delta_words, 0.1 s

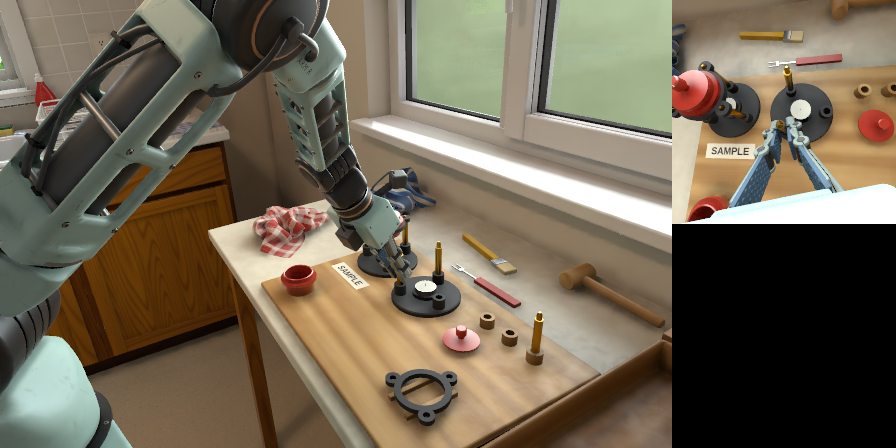R 78 454 757, 39 86 33, 64 0 -77, 11. Camera 529, -3 42 90, 100 8 0

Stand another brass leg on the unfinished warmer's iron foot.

R down 5 tipaway 0 close 11
